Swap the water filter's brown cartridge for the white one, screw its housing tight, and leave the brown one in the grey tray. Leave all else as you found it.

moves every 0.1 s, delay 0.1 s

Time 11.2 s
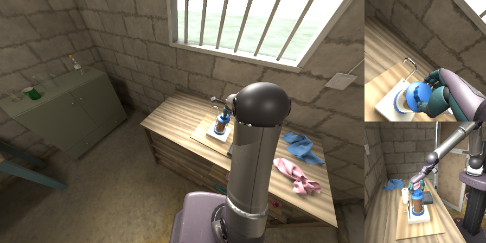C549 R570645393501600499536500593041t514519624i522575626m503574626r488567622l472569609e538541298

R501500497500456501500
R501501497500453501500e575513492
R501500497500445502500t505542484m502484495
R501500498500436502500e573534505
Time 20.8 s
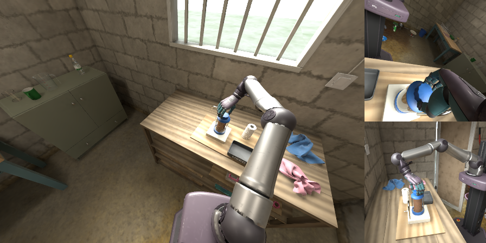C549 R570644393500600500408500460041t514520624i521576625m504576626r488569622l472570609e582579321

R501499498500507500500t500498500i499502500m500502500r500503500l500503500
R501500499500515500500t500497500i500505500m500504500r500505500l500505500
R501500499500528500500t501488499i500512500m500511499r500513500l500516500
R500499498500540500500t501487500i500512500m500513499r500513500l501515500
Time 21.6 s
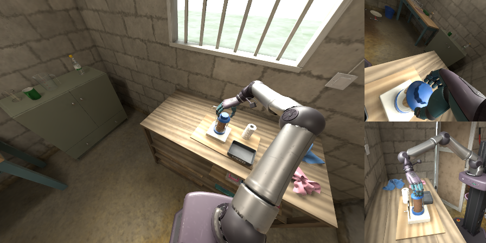C549 R570644393500600500402500518067t515506624i520588625m504588625r487586621l472589609e587566308

R499499498501567501500t500501500
R499499498501567500500
R499499498501563500500
R499499499501557500500
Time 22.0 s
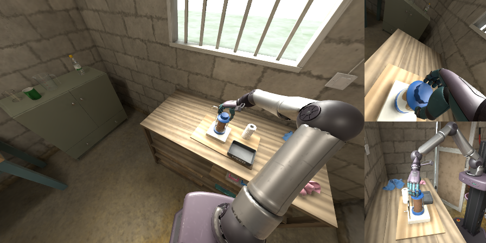C549 R569644392500600499441501581065t515507624i521587626m504587625r487587622l472589609e579550296

R500499499501552500500
R500499499501548499500
R499498500501546499500e423492509
R499497500501545499500e423499511
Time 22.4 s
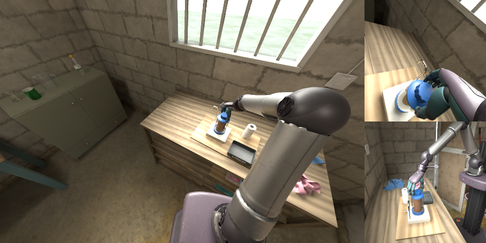C549 R570645392499600499500501600065t515507624i521587626m504587625r487587622l472589609e559541295

R499496501501545499500e424507513
R500497501500546499500e422515516
R500497501500548499500
R500497501500554498500
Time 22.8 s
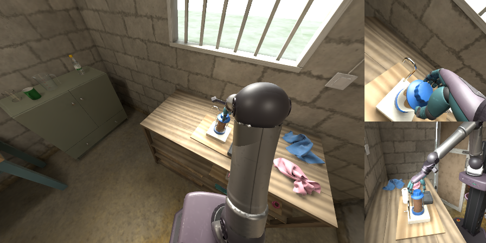C549 R570645392499600500544501590065t515507624i521587626m504587625r487587622l472589609e535542299

R499496501500560498500
R499496501500564498500
R499496501500566498500
R499498500500567499500
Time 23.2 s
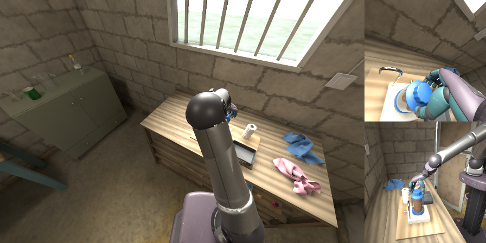C549 R570644392498600500588501548065t515507624i521587626m504587625r487587622l472589609e511554307

R499499500499566499500
R499500500499565500500
R499500499499561500500
R499500499499551500500
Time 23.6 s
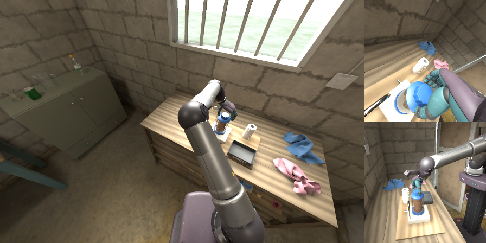C549 R570644393500600501594501465065t515507624i521587626m504587625r487587622l472589609e509571320

R500499498499539500500
R500499498499524500500
hold
R499499498499504501500
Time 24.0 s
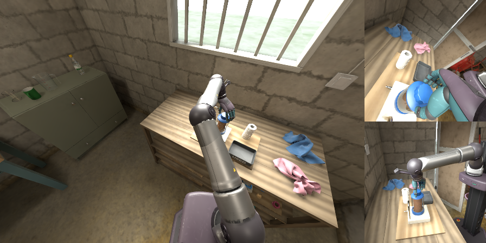C549 R570644393501600501565500424065t515507624i521587626m504587625r487587622l472589609e518582329

hold
hold
R501500499
hold
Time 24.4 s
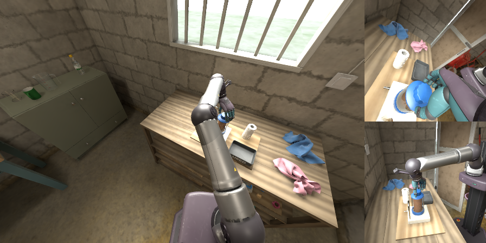C549 R570644393500600500562500422065t515507624i521587626m504587625r487587622l472589609e519582330

Rt500513501i500489500m500488501r500488500l500489500
R501500499500499500500
R501500499500498500500t500511500i500489500m500488500r500488500l500491499
Rt500510500m500488500r500489500l500490499
Rt501513497i499492498m501496498r500496500l500496500
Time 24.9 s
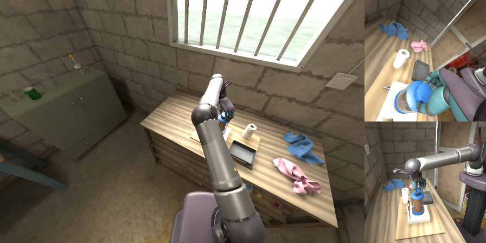C549 R570644393500600500563500422045t515517625i521578626m503576626r487575622l473577609e519583330

Rt503529491i499484496m501493497
R501500499501495500500t504542484i499477494m501489496
R501499498501486500500t504540485m501488496
R501498498501472500500t504541484i499473493m501484496r500497500l500497500
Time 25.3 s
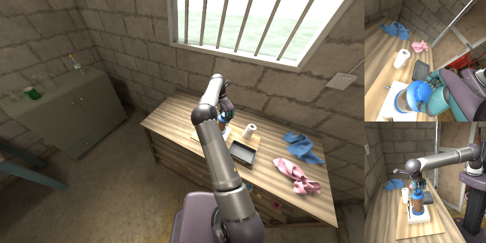C549 R570644393500600500564500424042t515520624i521577625m503576625r487571622l473573609e519582330

R501498498500458500500
R501498498500446500500l500498500
R501499498500439500500
R501499498500435499500
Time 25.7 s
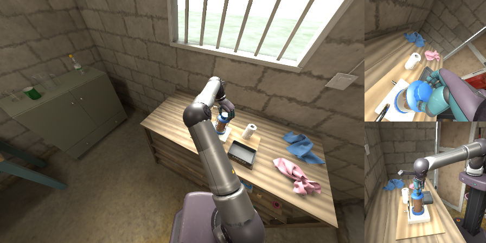C549 R570644393499600500589501455041t516520624i521577625m503576626r487568622l472570609e510574322

R501499498501433499500
R501499498501433500500
R501500498501433500500
R501500498501437500500t502541483
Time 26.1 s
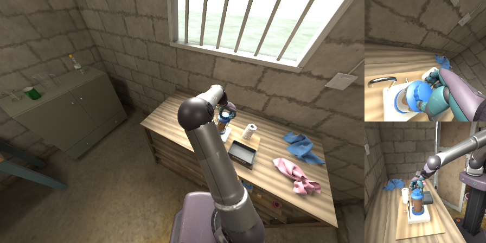C549 R570644393499600500596501528041t516520624i521577625m503575626r487568622l472570609e509557309

R501500498501443500500
R501500498501449500500
R500500498500453500500e576480483
R501500498500454500500t500541484m501486496e575488486
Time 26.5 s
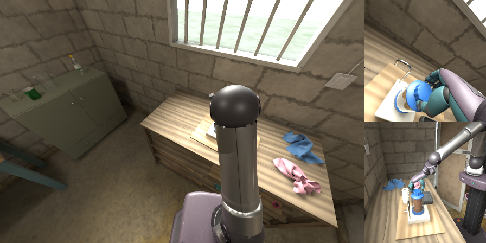C549 R570644393500600500557500582041t517520624i521577625m503575626r487568622l472570609e530543300

R501500499500455501500e573496489
R501500498500454501500
R501500499500453502500
R501499499500451502500e572518496
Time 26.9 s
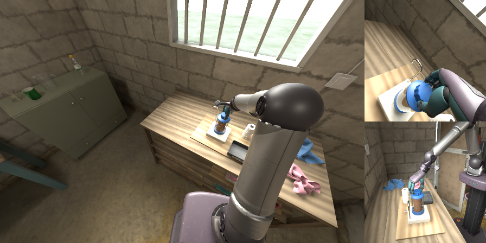C549 R570644392501600499514500599041t515521624i521577625m503576626r487568622l472570609e553540295

R502499499500446502500
R502499499500440502500
R502499499500435502500
R502499500499434502500
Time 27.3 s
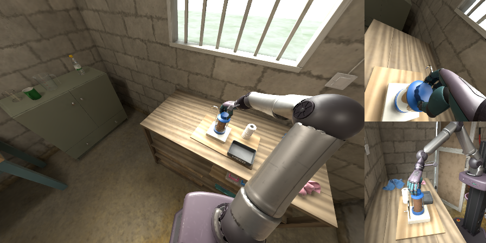C549 R569644392502600500458501591041t514520624i521577625m503576626r487568622l472570609e575547295

R502499500499439501500
R501499499499446501500
R501497499499457501500
R501495499499467501500
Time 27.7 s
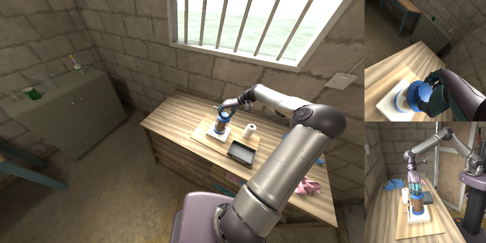C549 R570643393501600501408500540041t514520624i521577625m503576626r487568622l472570609e586561304

R501495499499479500500t504540485m501484495
hold
hold
hold
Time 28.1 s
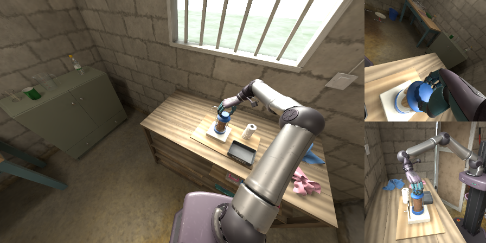C549 R570642392500600501400500504041t512521624i521577625m503577626r487568622l472570609e587568310

hold
R500486499500505500500t506540485
R500471499500510500500
R500454498500516500500
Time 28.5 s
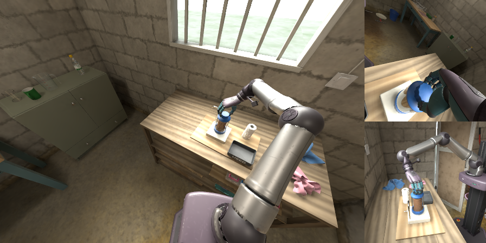C549 R570642392500600500400500504041t512521624i521577625m503576626r487568622l472570609e587568310

R500444498500520500500
R500438498500522500500
R498437498500523500500
R492442498500524500500
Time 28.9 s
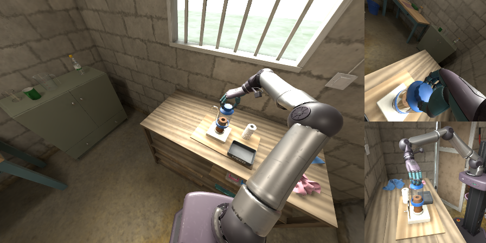C549 R570623392500600500404500527041t513521624i521577625m503576626r487568622l472570609e584559303

R483452497500524500500t507540485
R467468495500524500500
R453483494500524500500
R442494493501524500500
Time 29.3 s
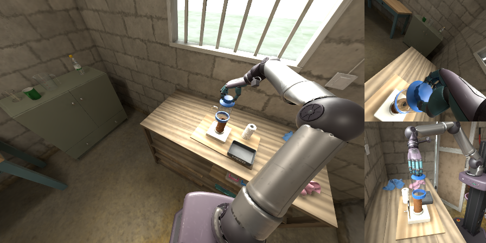C549 R563608392500600500415500553041t515520624i521577625m503576626r487568622l472570609e577548295

R440499492501525500500
R442503492501525500500
R448508493500525500500
R455515494500524500500
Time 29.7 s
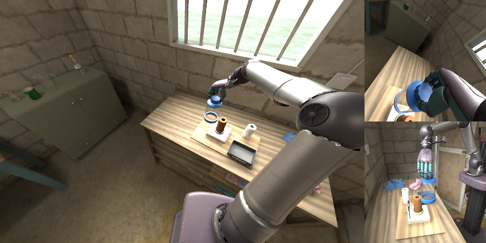C549 R544608390500600500433500575041t515520624i521577625m503576626r487568622l472570609e565538286

R462523495501524501500
R470532495501524500500
R478541496501524500500
R486550497500524500500
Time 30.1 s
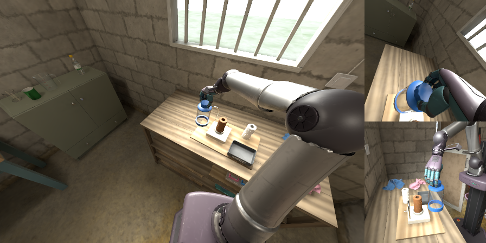C549 R532617389500600500456500590041t515520624i521577625m503576626r487568622l472570609e555535282

R493556498500524500500
R497558498500524500500
R499557498501522500500
R500548498501518500500
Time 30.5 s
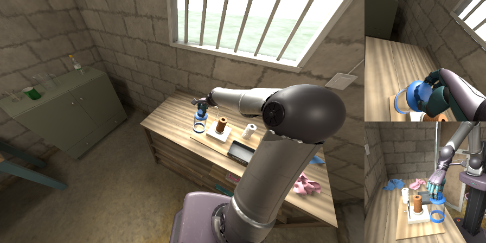C549 R529633388500600499479501598041t515520624i521577625m503576626r487568622l472570609e547536287

R500537499501514500500
R501521499501509500500
Rt503540485
hold
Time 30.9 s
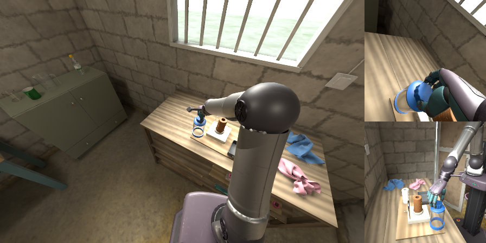C549 R529648388500600500498500600041t515520624i521577625m503576626r487568622l472570609e538538293

hold
hold
hold
R501509499
R501518499
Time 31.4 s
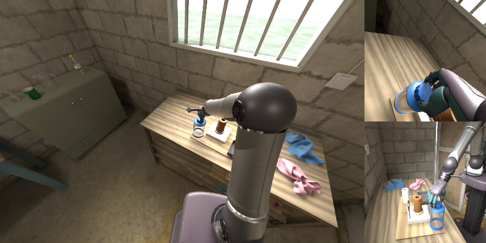C549 R529648388500600501499499600041t514520624i521577625m503576626r487568622l472570609e537539293

R501522498
R501517499
R501510498
hold
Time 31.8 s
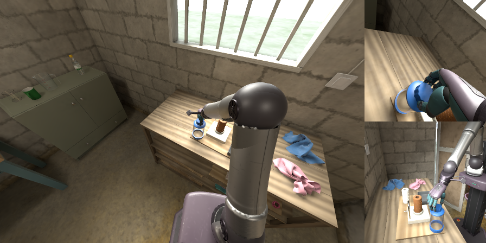C549 R529654388500600500499500600041t514520624i521577625m503576626r487568622l472570609e536541297

hold
hold
R501502498500501500500t502521495i500486498m501491498
R501502498500502500500t501500500i500499500m500499500
Rt500498500i500502500m500502500r500502500l500502500
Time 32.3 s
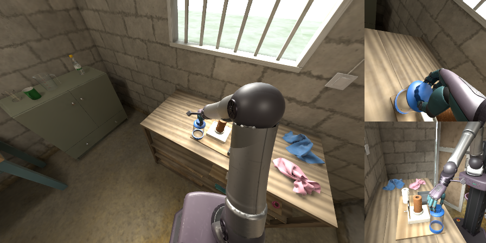C549 R529655389500600501499499600041t514520624i521577625m503576626r487568622l472570609e536541298

R500500498t500497500i499504500m500504500r500505500l500505500
R501488498t500488500i500510500m500510500r500516500l500515500
R502473498500501501500t501476499i500522499m501522499r500526500l500520499
R509461497501504503500i500516500m501520499r500522500l500519497
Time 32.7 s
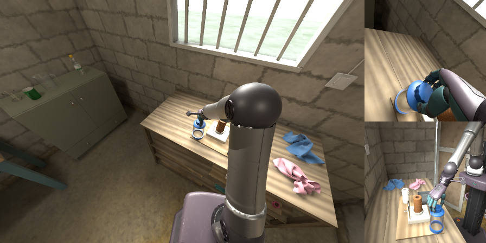C549 R529655388500600501501499600053t514514624i521583626m503581626r487575622l472578610e534541297

R518459496503509506500t501489500m501510500r500514499l501510497
R527471495505513509500m500501500l500506497
R532484494506516512500
R535496493506518513500t500501500
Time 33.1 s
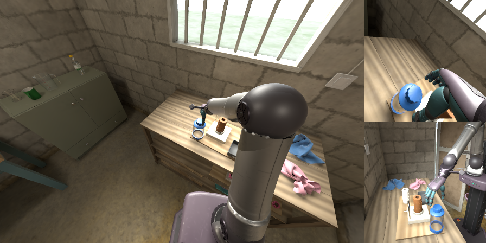C549 R532644388496600503507497600090t515494624i521599626m504599625r487597622l473595607e538536289

R536500493506518513500
R536502493507518513500
R536503492507518513500
R536503492507519513500
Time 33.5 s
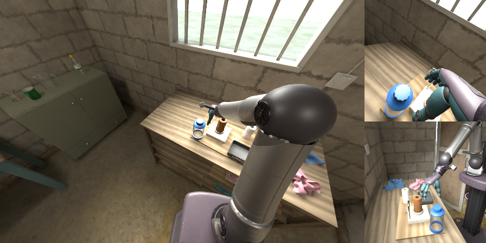C549 R544642386482597514529492595088t515495624i521599626m504598625r487598622l473595607e545535286

R536503492507519513500
R535503493507518513500
R535503493507518513500
R535503493506518513500
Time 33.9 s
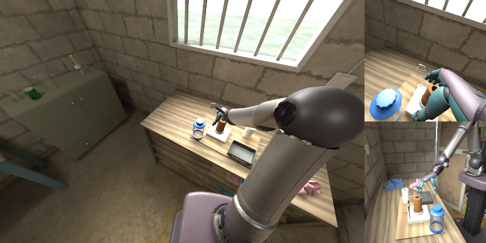C549 R555643385472592526551491586088t515495624i521599626m504598625r487598622l473595607e554535285

R535503493506518513500
R534504493506518513500
R533504493507518512500
R530503493506516511500
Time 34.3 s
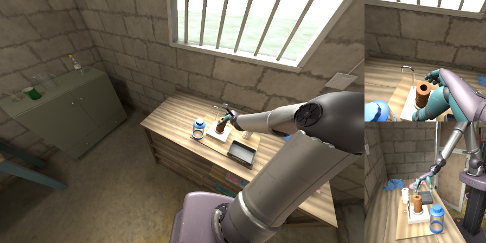C549 R566644383465585539568494573088t515495624i521599626m504598625r487598622l473595607e563537283

R526502493505514510500
R520502495504511508500
R514501497503508505500
R508501498
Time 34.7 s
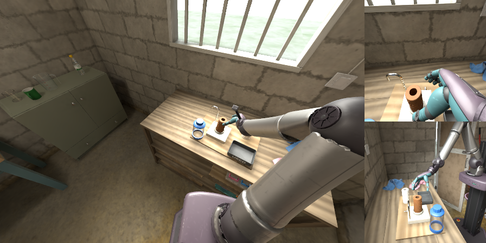C549 R575645382463578551580499560088t515495624i521599626m504598625r487599622l473595607e569538282

R503500498501502501500
hold
hold
R500499499
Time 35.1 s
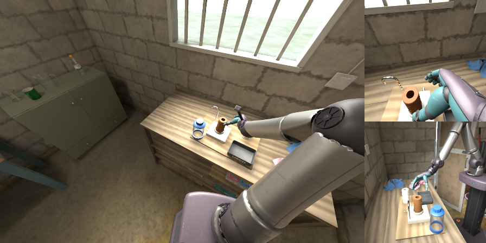C549 R577645382464576553582500557088t515495624i521599626m504598625r487599622l473595607e570539282

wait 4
R500499500
hold
hold
hold
R495510506t500506500i500496500m500495500r500495500l500499501
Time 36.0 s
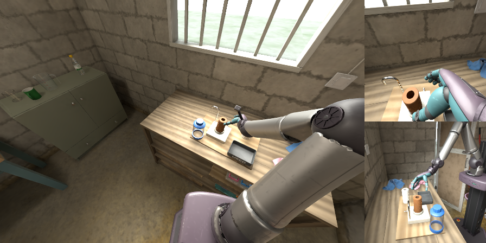C549 R577645382464576553582500557088t515495624i521599626m504598625r487598622l473595607e570539282

R490520513
R485530519i500496500m500495500r500496500
R484532522t500503500i500499500m500499500r500498500
R485531520t500510501i500496500m500497500
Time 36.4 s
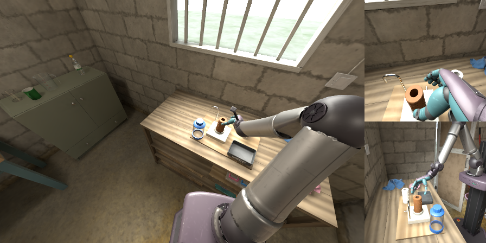C549 R574651387463576553582500557077t515501624i521594626m504593625r487594622l473594607e571542288

R487526517t499500500i500498500m500499500
R491517510t500497500
R495508505
hold
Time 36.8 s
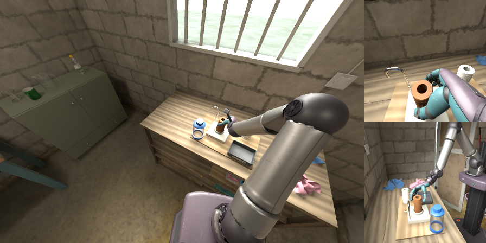C549 R570660392463576553582500557074t515502625i521592626m504592625r487593622l473594607e572548299

hold
hold
R500499499500501500500t500511500i500489500m500488500r500488500l500484502
R500499499500502500500l500483502
Rt500510500i500490500m500488500r500488500l500486500
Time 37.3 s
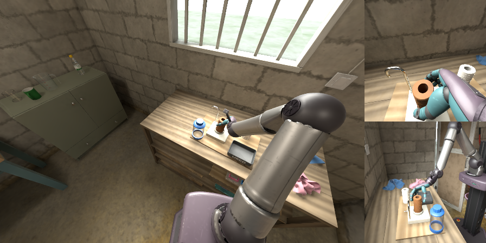C549 R570660392464576553582500557075t515502625i521591626m504591625r487592622l473593608e572549300

Rt500509500i500489500m500488500r500488500l500492500
Rt500498500m500499500r500492500l499500500
Rt500509499i500497499m500498499r500498500l500502500
Rt501522496i500494498m500497498
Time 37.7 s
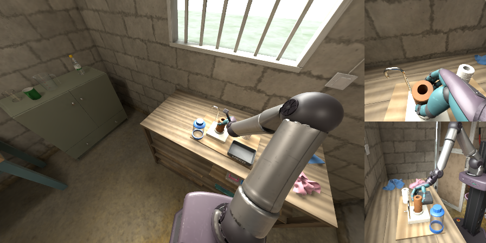C549 R570660392465576554583500555052t515510625i521577626m504578626r487574622l472574609e571548300

R500497499t502531494i499490498m500494498
R500484499t502527495i499487498m500492498
R502470497t502528494i499482497m501487498r500495499l500497500
R508463485500503500500t502527494i500481497
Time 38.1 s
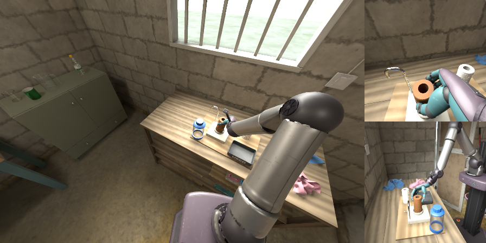C549 R570659392464576554583500555050t515515624i521580625m503581625r487576622l473577609e570548299

R517466471500506500500
R526478455500509500500t502528494
R533489446500511500500
R536497440500512500500
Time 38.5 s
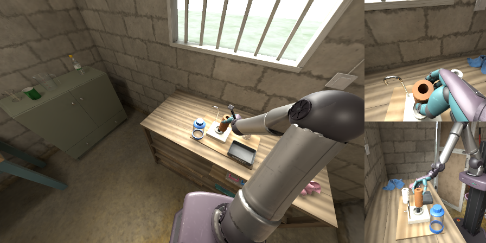C549 R574648385467576556586500551049t516514624i522578625m504579626r487572621l473574609e565540289

R537499439500512500500
R537499438500512500500
R536500439500512500500
R535504441500512500500
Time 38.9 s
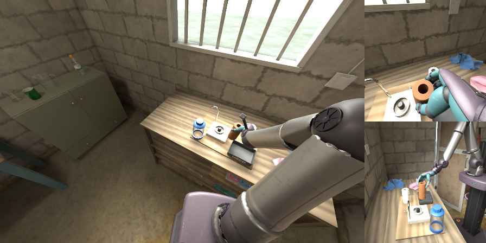C549 R585647368474576559592500540049t516514624i522578625m504579626r487572621l473574609e565535277

R531509447500511500500e510498480
R521519462e521505495
R511525479500504500500e528512508
R504522492
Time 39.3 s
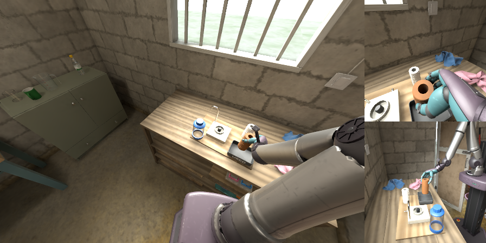C549 R596649350483576562596500527049t516514624i522578625m504579626r487572621l473574609e568534270

hold
R500504499
hold
hold
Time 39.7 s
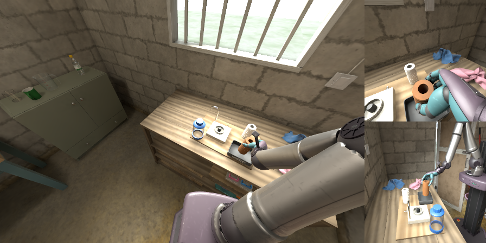C549 R598656346484576562597500525049t516514624i522578625m504579626r487572621l473574609e573537273

R499511501499500499500
R498523501498500498500
R497531502497500498500
R497530502497500497500
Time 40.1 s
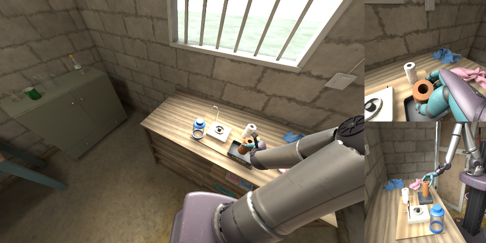C549 R598659347485577562597499525049t516514624i522578625m504579626r487572621l473574609e576539276

R498523501
R499517500
R500510499
hold
